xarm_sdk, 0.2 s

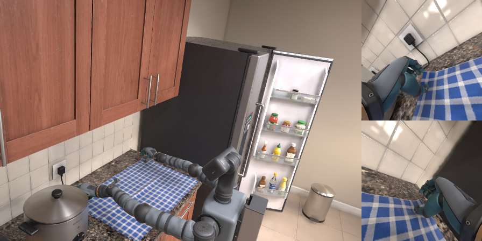R 738 -445 945, 57 -21 -80, 68 -42 60, 40, tips 15 20 124, 21 75 125, 4 75 125, -13 72 121, -28 74 109. L 762 122 941, 51 10 -85, -84 -18 -52, 37, tips 15 -23 124, 21 -74 125, 4 -75 125, -13 -72 122, -28 -74 109. Camera -118 1004 1886, 37 -86 -35, -89 -43 14
right.set_servo_cartesian([738.2, -445.0, 945.4, 143.2, -5.6, 62.7])
right.set_gripper_position(352)
right.move_thumb(15.0, 20.2, 124.1)
right.move_index(20.9, 74.5, 125.1)
right.move_middle(4.3, 75.2, 124.9)
right.move_ring(-12.9, 72.3, 121.4)
right.move_little(-27.9, 74.0, 109.0)
left.set_servo_cartesian([762.5, 121.8, 940.7, -148.7, -0.4, -77.9])
left.set_gripper_position(323)
left.move_thumb(15.4, -22.9, 123.9)
left.move_index(21.1, -73.8, 124.9)
left.move_middle(4.3, -75.0, 125.0)
left.move_ring(-12.6, -72.0, 121.5)
left.move_little(-27.7, -74.0, 109.4)

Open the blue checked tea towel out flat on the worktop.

right.set_servo_cartesian([731.3, -445.1, 966.9, 143.0, -5.7, 62.8])
right.set_gripper_position(274)
right.move_thumb(16.0, 30.2, 123.0)
right.move_index(21.0, 69.5, 125.1)
right.move_middle(4.3, 72.3, 124.9)
right.move_ring(-12.8, 70.3, 121.4)
right.move_little(-27.9, 72.0, 109.0)
left.set_servo_cartesian([758.9, 122.0, 962.7, -148.5, -0.5, -77.9])
left.set_gripper_position(122)
left.move_thumb(16.4, -40.9, 119.9)
left.move_index(21.1, -64.8, 123.9)
left.move_middle(4.3, -70.0, 123.9)
left.move_ring(-12.6, -70.7, 121.5)
left.move_little(-27.6, -72.0, 109.4)
